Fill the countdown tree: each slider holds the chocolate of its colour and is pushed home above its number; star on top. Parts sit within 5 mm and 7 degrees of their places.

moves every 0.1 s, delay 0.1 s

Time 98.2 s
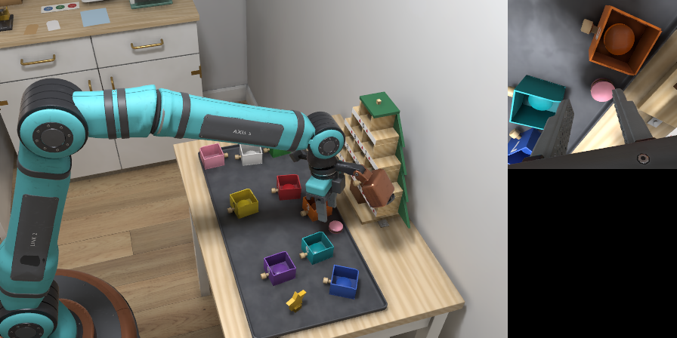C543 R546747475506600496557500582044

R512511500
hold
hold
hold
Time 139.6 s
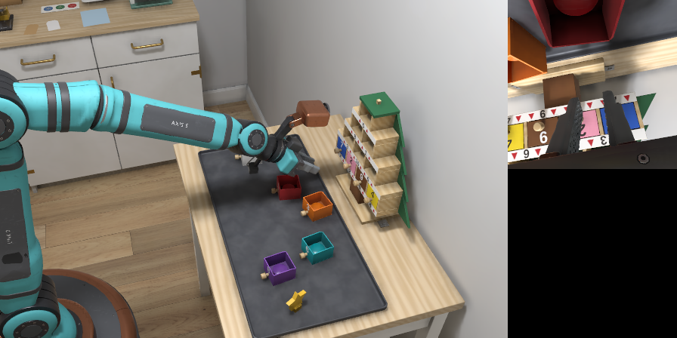C543 R534741507574563524469501595025

R473509452497493508500
R482511450497492509500
R490512449497491509500
R496514457497492508500
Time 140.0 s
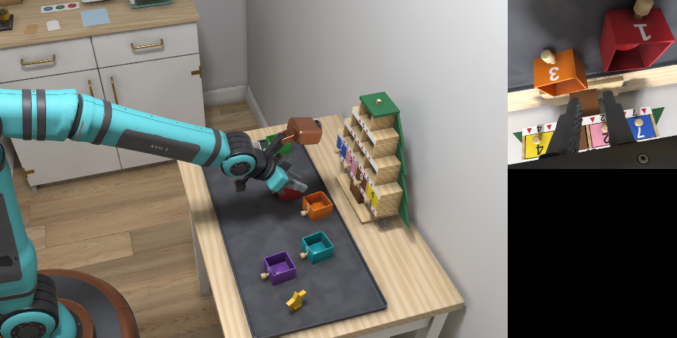C543 R528744493567569527462501592025

R499516469
R500513482
hold
R499503496499499501500
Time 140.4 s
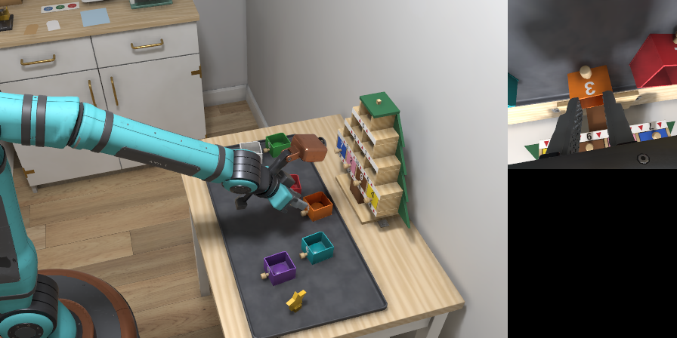C543 R527749485562573529457500590025

hold
hold
R500498500500500500500
R500499500
R502507501
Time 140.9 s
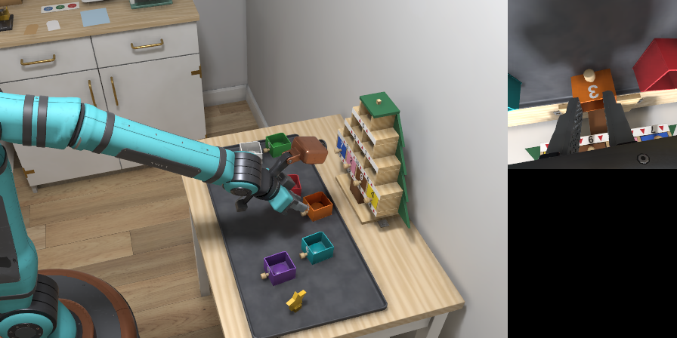C543 R527749485562573529457501590025

R504516502
R506524504
R507528504
R506524504
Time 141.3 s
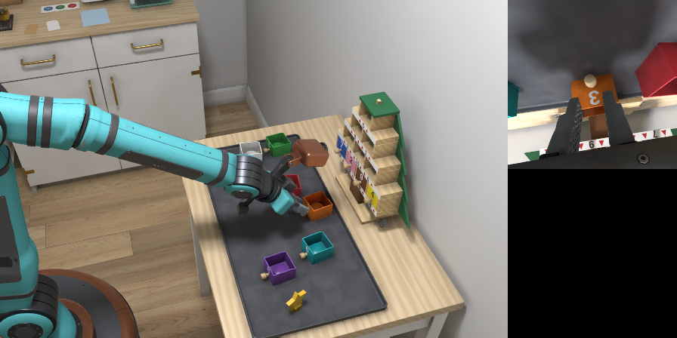C543 R529754486562573529457500590025

R504517502
R501509501
hold
hold
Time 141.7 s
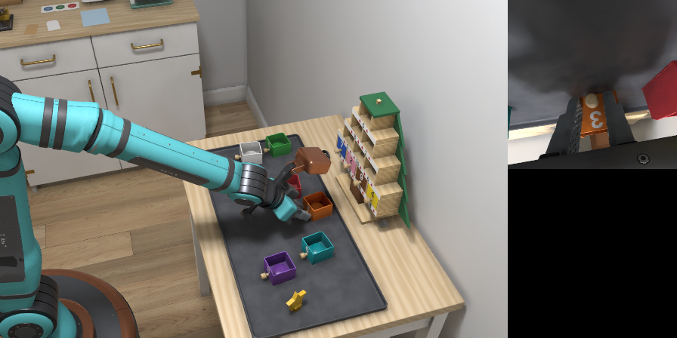C543 R530759486562573529457500590025

R500500500500500500483
hold
hold
hold
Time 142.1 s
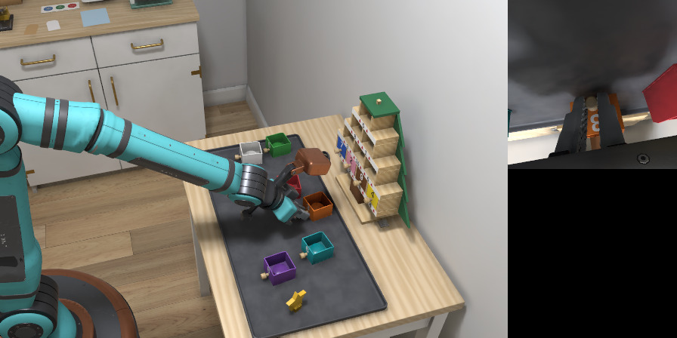C543 R530759486562573529457500590013

R499498500
R500492502
R500483505500501500500
R502468512500502500500
R503455519500504500500
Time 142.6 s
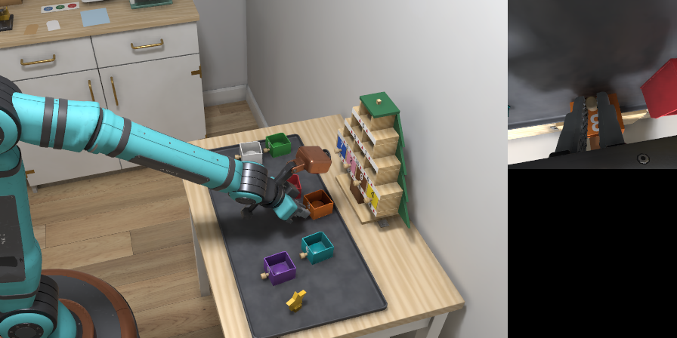C543 R531756488562573529458500591013

R505444527500506499500
R506440533500507499500
R508440537500508499500
R511443540501508499500
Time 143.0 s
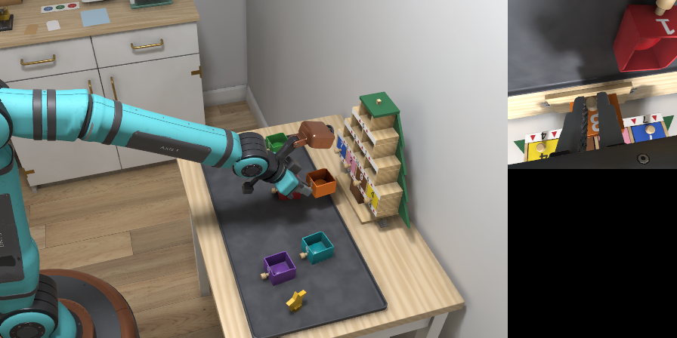C543 R532740496563573525463501593013

R514449541501509499500
R517455540501508499500
R519467533500506500500
R519477524500504500500
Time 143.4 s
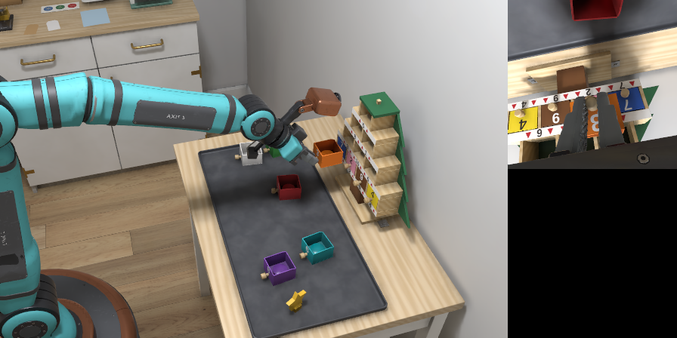C543 R537727508565573520471500596013

R514487514
hold
hold
hold
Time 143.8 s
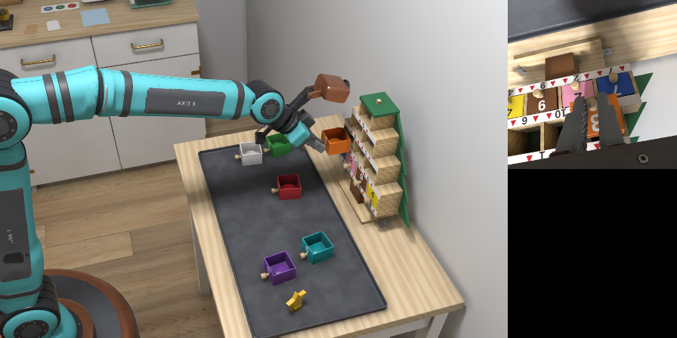C543 R541724512565573518473500596013

R500498500
hold
hold
hold
R500498499
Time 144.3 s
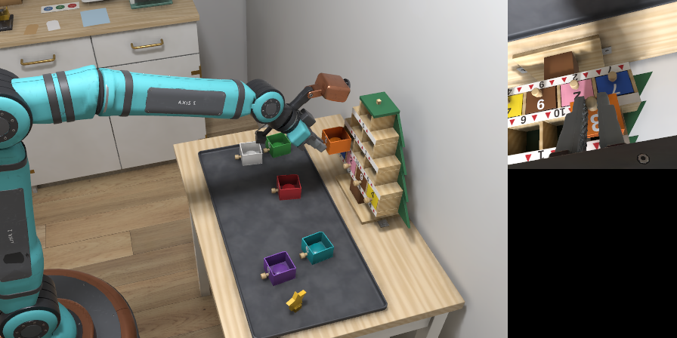C543 R541724512566573518473500596013

R502498500500500499500
R505498501
R508499502
R511499503
R513499503
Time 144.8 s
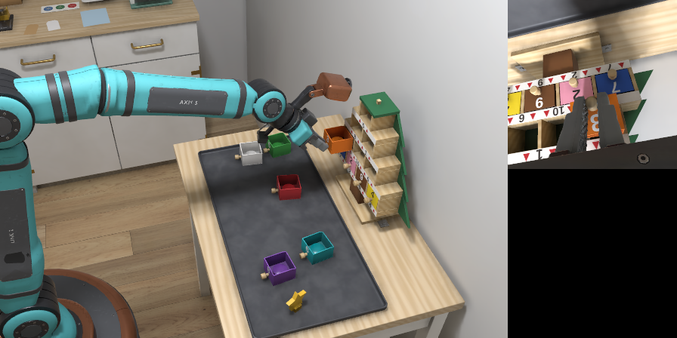C543 R543724512566573518473501596013

R515500504
R516499504
R517499504501500497500
R517498504502500494500
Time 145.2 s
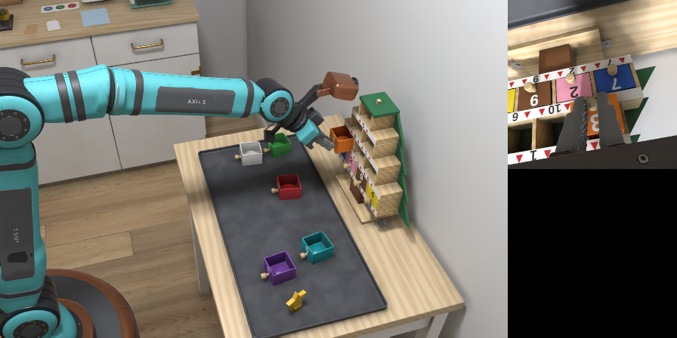C543 R547724513566573518473501596013

R518498505503500491500
R518498505503500489500
R518498505503500488500
R517497505504500488500
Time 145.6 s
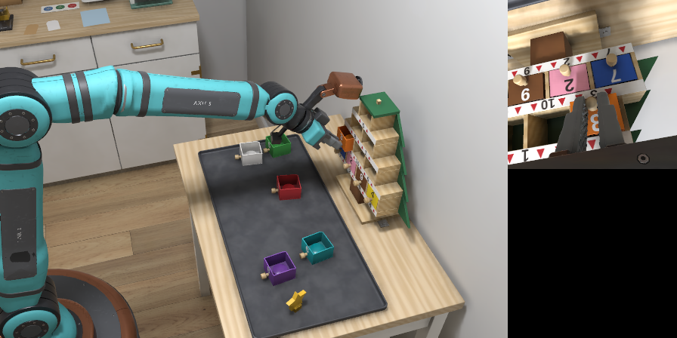C543 R553724515572566520473501596013

R515497504504500489500
R512497503503500491512
hold
R502498500
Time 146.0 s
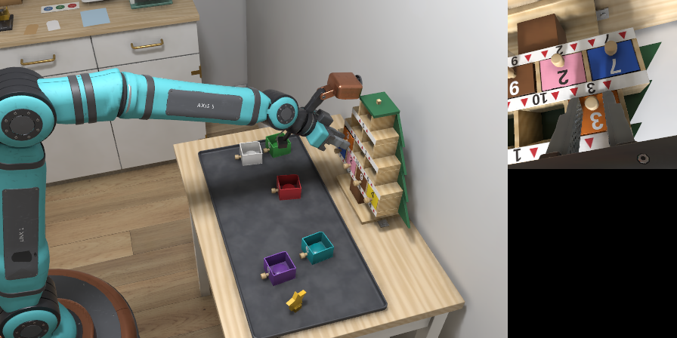C543 R557724516578559521473501596025

hold
hold
hold
R492499498
R483500496
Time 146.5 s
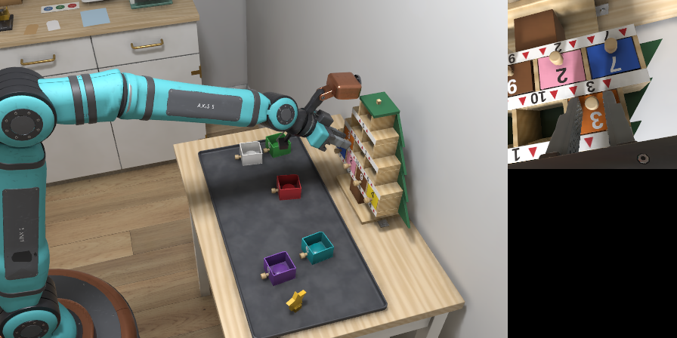C543 R557724516579558522473501596025

R465502496500500501500
R449504497500501501500
R433507500499502502500
R423511503499502503500
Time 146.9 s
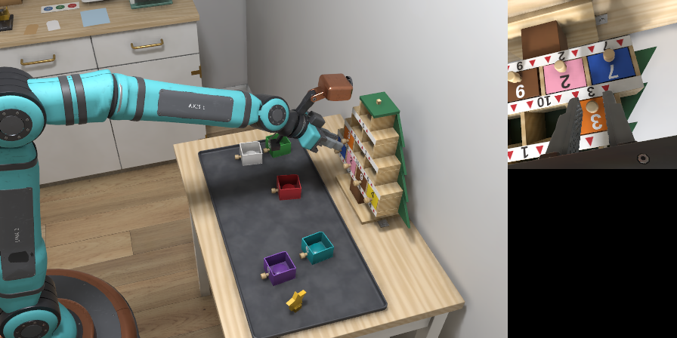C543 R547725515579558521473500596025

R416514506499502503500
R412515507499502504500
R410516507499502504500
R411516508499503504500
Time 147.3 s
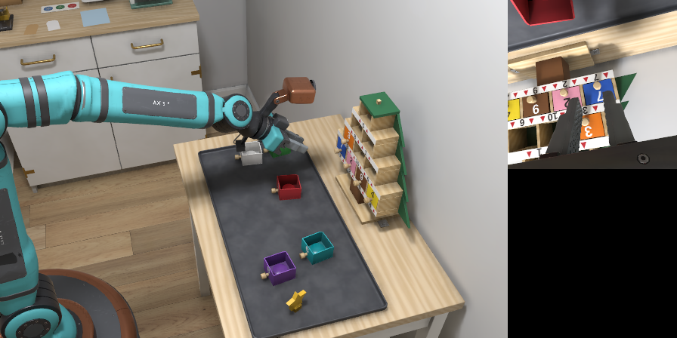C543 R523729517577560519476501597025

R413517511499503504500
R419519517499503505500
R430524530499504506500
R443529543499504507500
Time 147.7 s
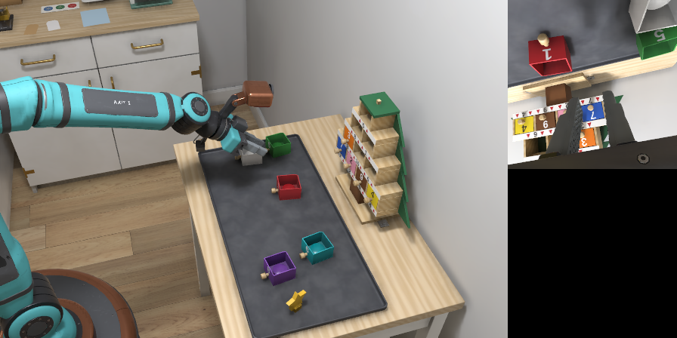C543 R498734521576563516478501598025

R458532552499505508500
R469532553499504508500
R480529542499504506500
R487525529
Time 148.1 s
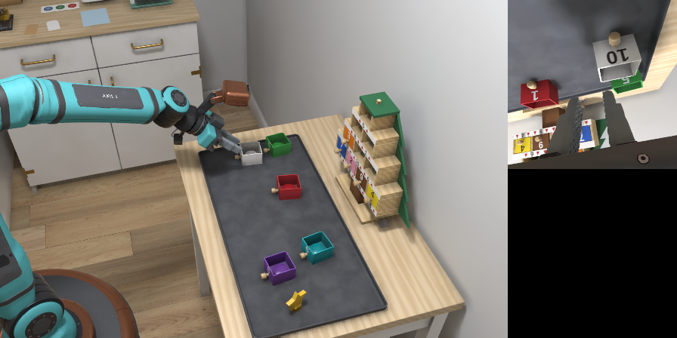C543 R485743535572569512483500599025

R493517515500501502500
hold
hold
hold
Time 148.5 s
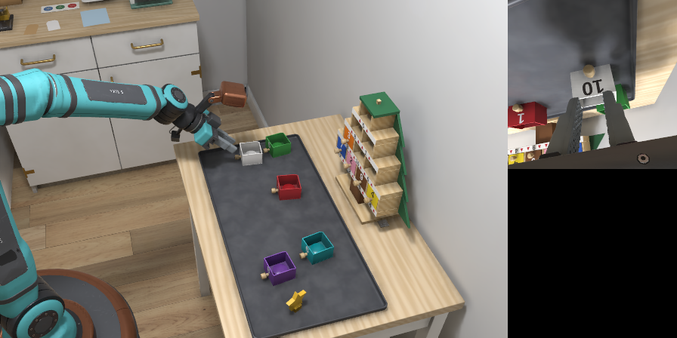C543 R483749541570571511485501599025

hold
R502508500
R504517500
R507526500
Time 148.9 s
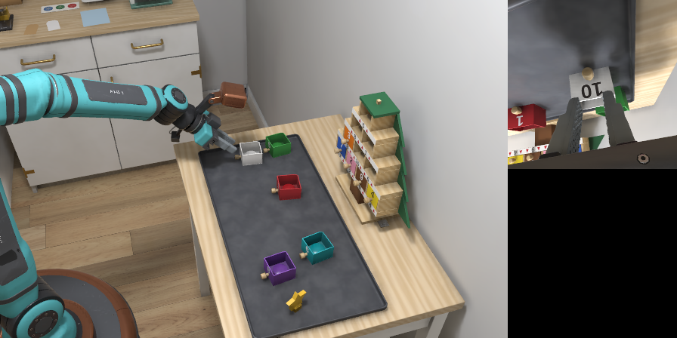C543 R484750541570571511484500599025

R507529500
R506524500
R504517500
hold
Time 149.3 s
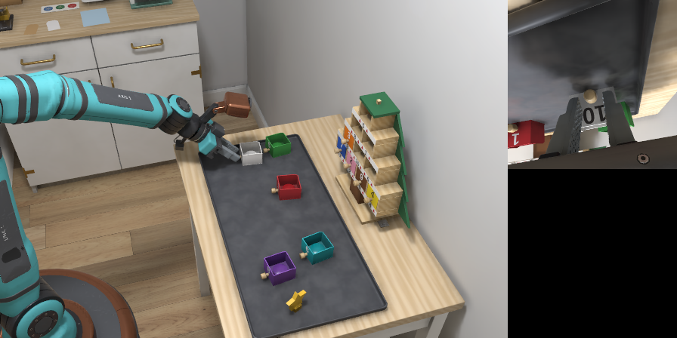C543 R486758541570571511484500599025

hold
hold
R500499499500500500483
hold
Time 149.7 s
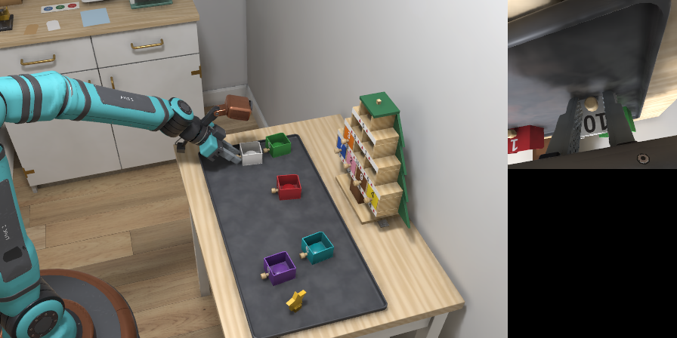C543 R486759541570571511484500599014

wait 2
R499497498
R501491495
R504482490
R510468480500499500500
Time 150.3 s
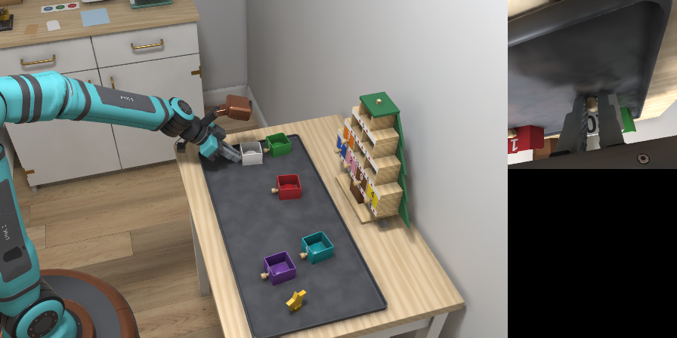C543 R486759541570571511484500599013

R516456470500498500500
R523450459500497500500
R528450450501497500500
R534456446500497499500
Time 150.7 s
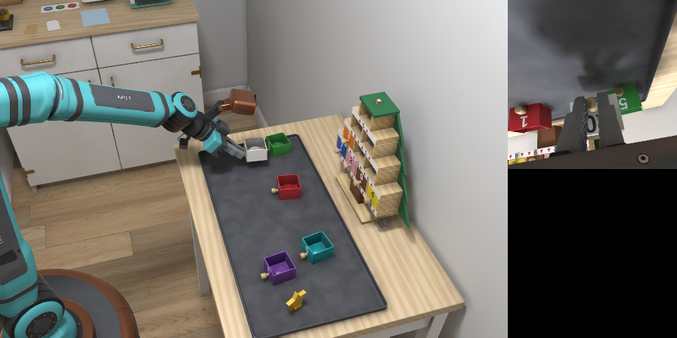C543 R491747533569571512482500598013

R540461444500497499500
R547467446500497499500
R553471450500497499500
R559474455500497499500
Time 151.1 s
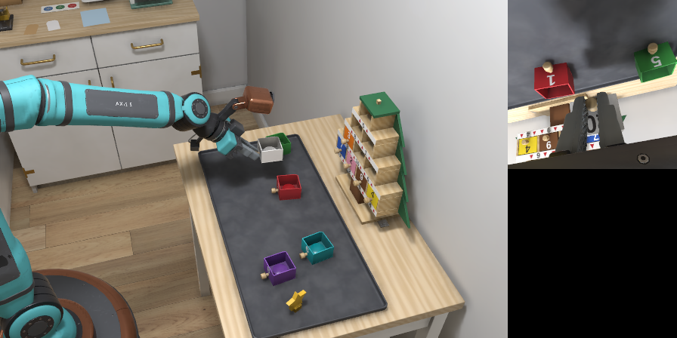C543 R503736517569571515479500598013

R563476459500497499500
R566477462500497499500
R567477464500497499500
R568479467
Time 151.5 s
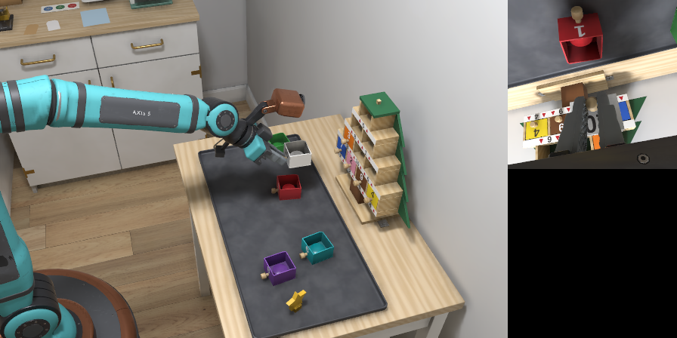C543 R521730505568571517476500597013

R565481472500498499500
R556486481500498499500
R544490489
R527494496
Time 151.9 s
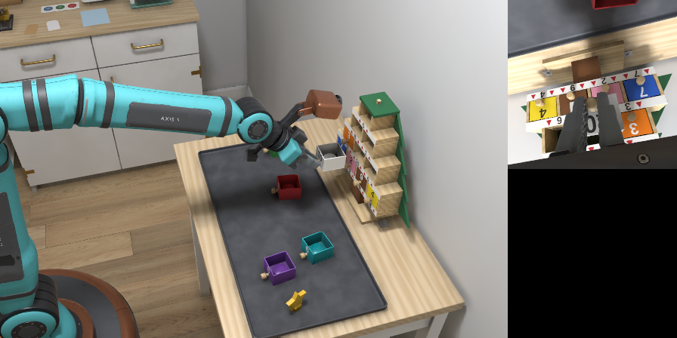C543 R540725497568571519473500596013

R514496498
hold
hold
hold
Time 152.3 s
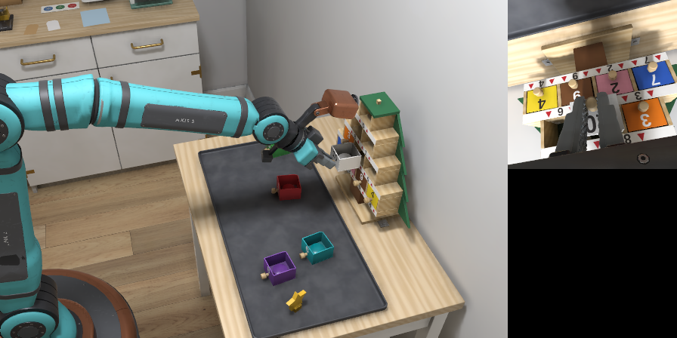C543 R545724496568571519473500596013

R500499500
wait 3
R499498501
hold
hold
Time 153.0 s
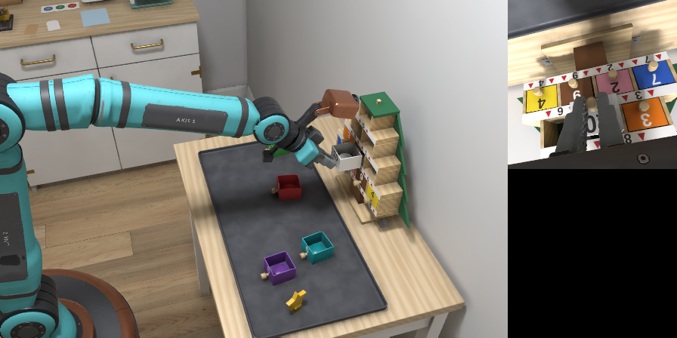C543 R545724496568571519473500596013

R499499500
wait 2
R500498500500499500500
R502498500500499499500
R505498500
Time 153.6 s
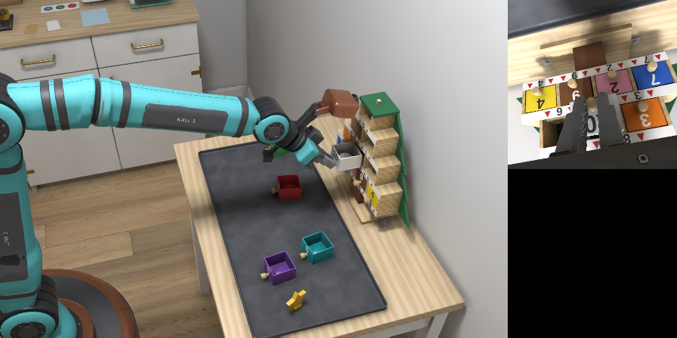C543 R545724497568571519472500596013

R508499501500499499500
R510499502
R512499504
R514499504
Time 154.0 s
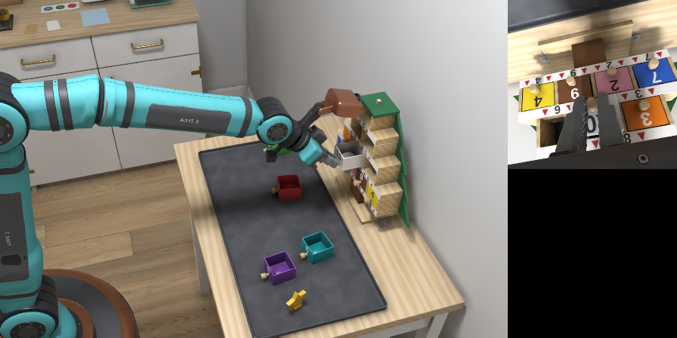C543 R548724497568570520472500596013

R516499505
R517499505501500497500
R518499505502500494500
R518498505503500491500
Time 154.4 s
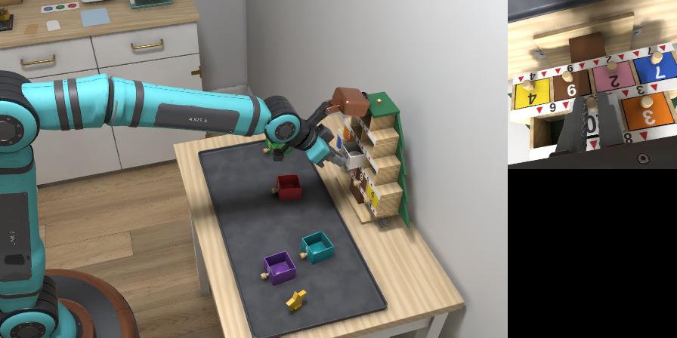C543 R553724499569569520472500596013

R518498505503500488500
R518497505504500487500
R517498505504500487500
R515498504503500489500
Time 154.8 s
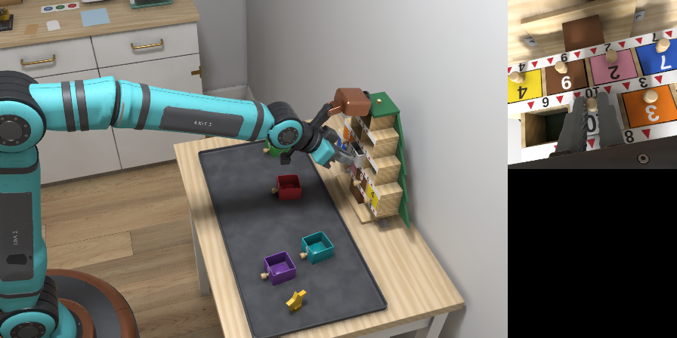C543 R558724500576561522472501596013

R513498504502500492512
R507497502502500494500
hold
R499498500
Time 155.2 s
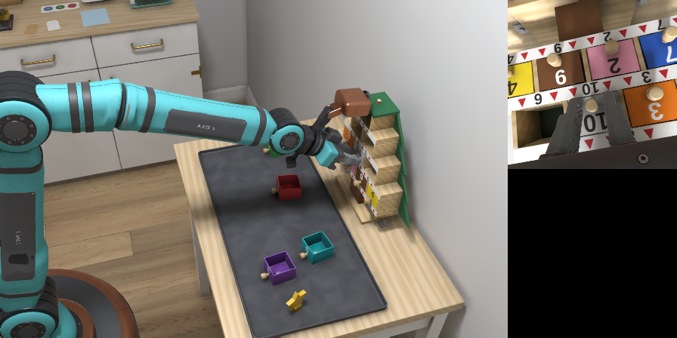C543 R561724501580555523472501596025

hold
hold
hold
hold
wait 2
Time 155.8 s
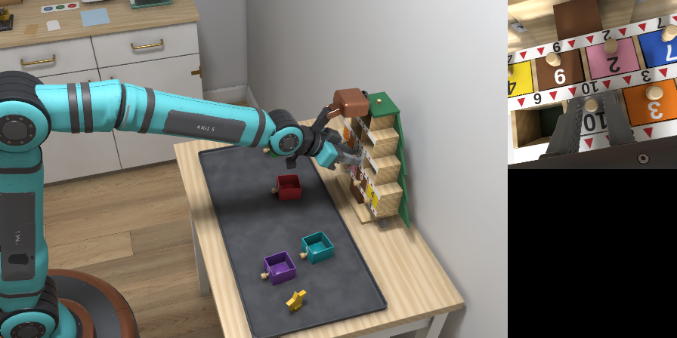C543 R561724501581554523472500596025

hold
R499498499
hold
hold
R498498499
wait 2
R493499498
R485500496
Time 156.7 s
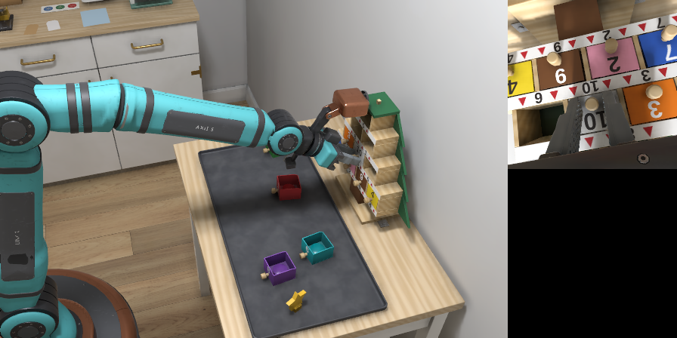C543 R560724501581554523472500596025

R470503495499501501500
R456506495499502502500
R441512496499503504500
R431517498499504505500
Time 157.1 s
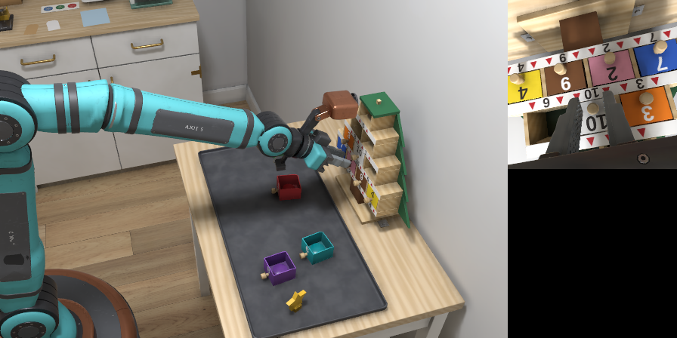C543 R550726499581555522473501596025

R424522499498505507500
R422525501498506508500
R423530507498507509500
R427535512498509510500
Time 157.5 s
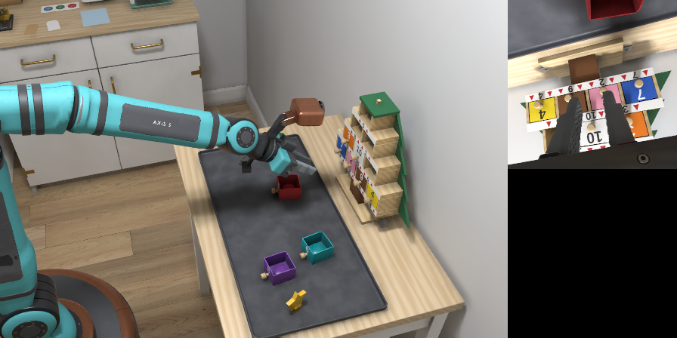C543 R528733500577561517478500598025

R437538517498509511500
R448539519498509511500
R464534516499507509500
R477529511
